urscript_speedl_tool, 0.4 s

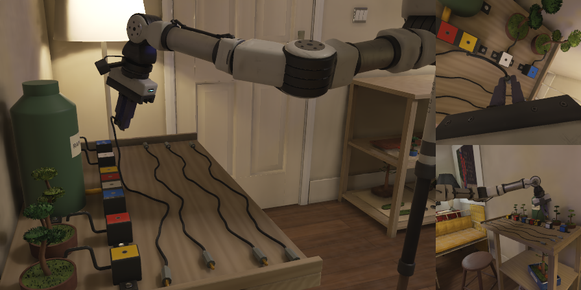R -226 242 917, -32 94 10, -79 -33 52, 12. Base. Camera 361, 0 31 95, 100 0 0

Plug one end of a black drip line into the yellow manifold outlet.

speedl(in_tool([0.076, -0.060, -0.026, 0.02, 0.42, 0.58]), a=5)
rq_move(255)
set_base([0.000, 0.000, 0.000])
